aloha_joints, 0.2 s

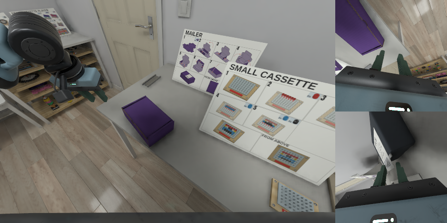R joints 150 106 -125 86 -43 38 -156, 476 -644 80, 84 26 -49, -46 -15 -87, 27. L joints 143 53 -98 113 91 -85 -120, 525 251 178, 27 -1 -96, 0 100 -1, 36. Torso joints 330. Base. Camera 217 0 448, 67 0 -75, 0 -100 0
[2.488, 0.928, -1.715, 1.971, 1.590, -1.475, -2.103, 0.33, 2.614, 1.855, -2.189, 1.498, -0.748, 0.665, -2.727, 0.24, 0.330, 0.000, 0.000, 0.000]

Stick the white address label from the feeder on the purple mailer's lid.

[2.487, 0.926, -1.715, 1.969, 1.590, -1.475, -2.103, 0.33, 2.616, 1.852, -2.193, 1.494, -0.744, 0.665, -2.730, 0.00, 0.330, 0.000, 0.000, 0.000]
